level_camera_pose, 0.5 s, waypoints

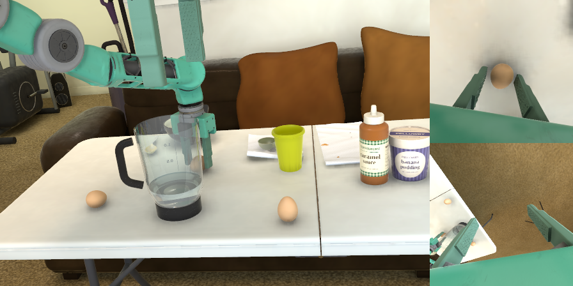R -54 103 551, 0 100 0, -32 0 -95, 104. L -102 512 1245, 0 100 0, 82 0 -58, 55. Base. Camera 530, -4 34 94, 99 11 0
R486526388500600500468500405104 L475628561500600500582500442055 B500500500

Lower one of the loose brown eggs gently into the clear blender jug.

L474628561500600500582500442037
